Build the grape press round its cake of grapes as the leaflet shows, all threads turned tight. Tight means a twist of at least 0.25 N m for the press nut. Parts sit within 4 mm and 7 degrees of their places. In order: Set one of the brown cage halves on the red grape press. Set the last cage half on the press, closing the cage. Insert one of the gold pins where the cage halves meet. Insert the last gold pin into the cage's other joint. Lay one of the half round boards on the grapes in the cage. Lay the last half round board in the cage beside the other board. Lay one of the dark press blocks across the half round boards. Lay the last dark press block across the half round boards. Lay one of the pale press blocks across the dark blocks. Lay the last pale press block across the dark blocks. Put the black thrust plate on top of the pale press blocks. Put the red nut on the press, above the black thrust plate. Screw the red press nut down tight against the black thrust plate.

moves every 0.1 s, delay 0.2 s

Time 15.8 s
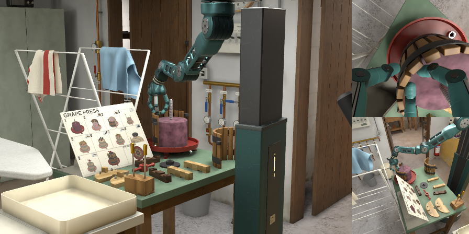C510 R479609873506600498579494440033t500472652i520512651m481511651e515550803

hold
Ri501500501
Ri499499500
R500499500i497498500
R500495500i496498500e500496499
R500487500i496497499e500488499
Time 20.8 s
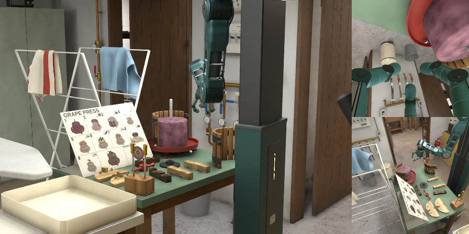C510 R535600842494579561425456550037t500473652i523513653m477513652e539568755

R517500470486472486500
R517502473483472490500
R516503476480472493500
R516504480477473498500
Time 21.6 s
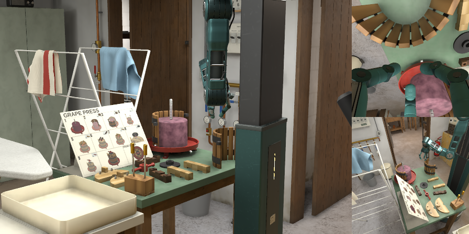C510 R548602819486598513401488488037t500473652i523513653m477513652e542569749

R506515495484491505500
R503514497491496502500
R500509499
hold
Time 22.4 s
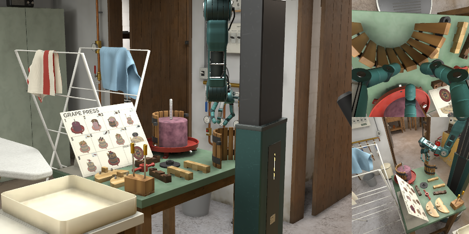C510 R552609814477594474408471473037t500473652i523513653m477513652e544567760

R499521500t500508500i492496500m507496500
R499524500t500512500i489494500m510494500
R499521500t500504500i497499499m503498500
R500515500t500507497i490494495m510494495
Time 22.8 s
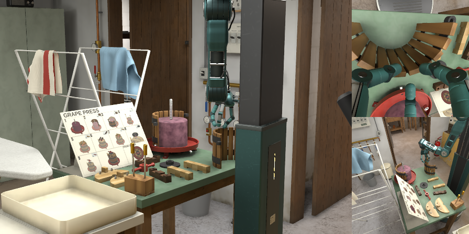C510 R552614814477594474408471473031t500476652i521512653m479512652e544567759

Rt500514492i480489487m521488487
R500503501t500518490i476486484m526485483
Rt500517490i477487483m528484481
Rt500515490i477487482m531482478
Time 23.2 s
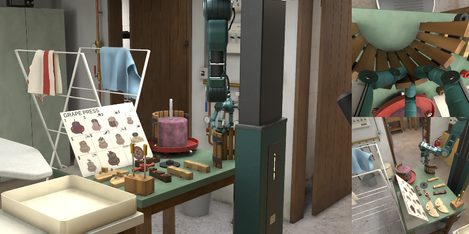C510 R552620813477594474408471473015t500486650i512507650m483510652e544568758

Rt500514491i478487482m533481476
hold
R500500500
R500496500
R500491501500501500500
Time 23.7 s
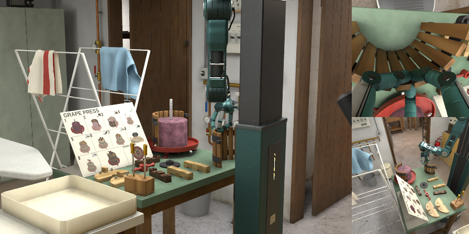C510 R552621814477594475408471473007t500493647i507504648m482510652e544568758

R501481507500503500500
R502474515499507500500
R503477532499516500500
R505484547498525500500
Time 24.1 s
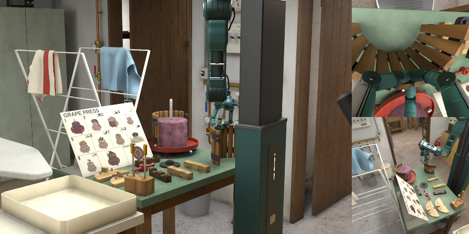C510 R552616815476594475408470476007t500493647i506504648m482510652e544567759

R507490557499530500500
R509493557499531501500
R513493551499532501500
R519490544498533500500
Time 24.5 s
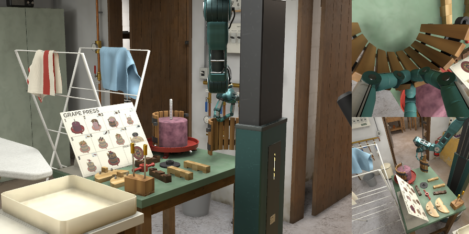C510 R554611834468593484405470509007t500493647i506504648m482510652e547560778

R525488535498533499500
R528487529499533499500
R526489525500535499500
R521492524501537499500
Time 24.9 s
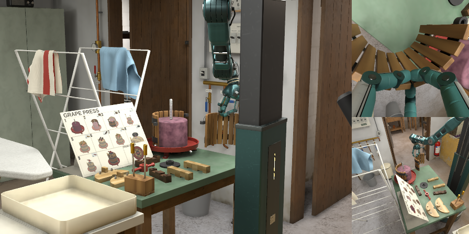C510 R562607852464593497420470551007t500493647i506504648m482510652e554546797

R512497520503537500500
R503501517504536501500
R495505512504535503500
R489507510505535506500
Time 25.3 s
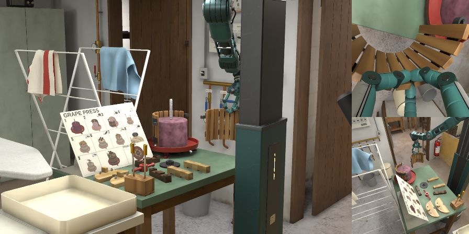C510 R569606862468593518455468583007t500493647i506504648m482510652e561536804

R485507506506535508500
R483505501507535509500
R481502491508534509500
R480500481508533508500
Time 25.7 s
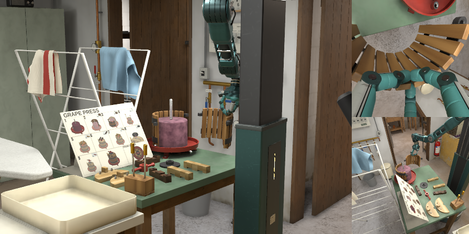C510 R565609867475588539502460592007t500493647i506504648m482510652e561542799

R481498467507531506500
R484495458505530504500
R491491452503531503500
R497485454501532504500
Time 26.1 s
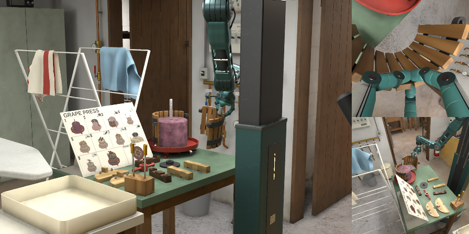C510 R557609858489582556545454576007t500493647i506504648m482510652e554559779

R497479460500532506500
R492475469498531508500
R477478480495527509500
R462484489492522508500
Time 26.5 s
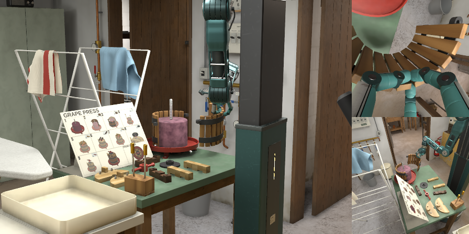C510 R555603840510582557576457549006t500493647i506503648m482510652e547568757

R448491494489516506500
R443496495487512504500
R443502498488508502500
R448505503490506501500
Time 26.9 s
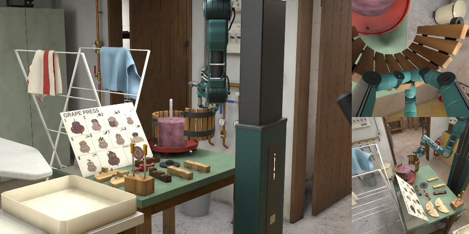C510 R539598835517589541591469529007t500493647i506503648m482510652e544568755

R459505510495504501500
R472504514498502501500
R485502512
R493500507
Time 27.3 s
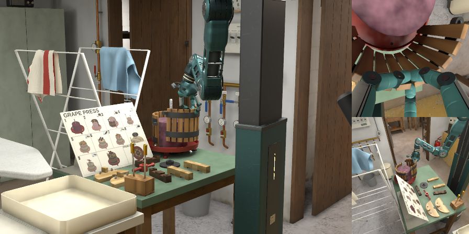C510 R520601837520594529593473525006t500493647i506503648m482510652e538566764

R497499503
hold
hold
hold
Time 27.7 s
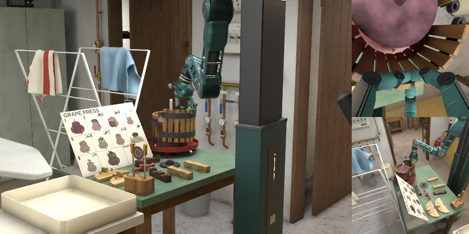C510 R516601840519594528593473525007t500493647i506503648m482510652e536565767

R500501500501500500500
R500506500501499499500
R499512500
R498515501501499498500
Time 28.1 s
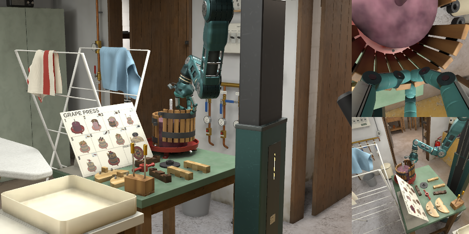C510 R516602840519594529593473525007t500493647i506503648m482510652e536565767

R496515502501500499500
R496513502
R494508505
R491502507
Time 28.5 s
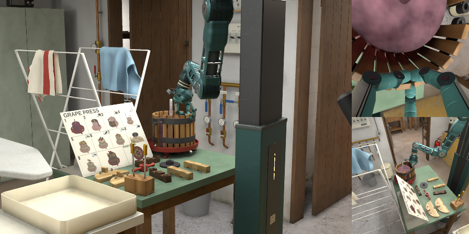C510 R515609841521593529592471526007t500493647i506503648m482510652e535565766

R489498510
R490499509
R493499506
R497499502
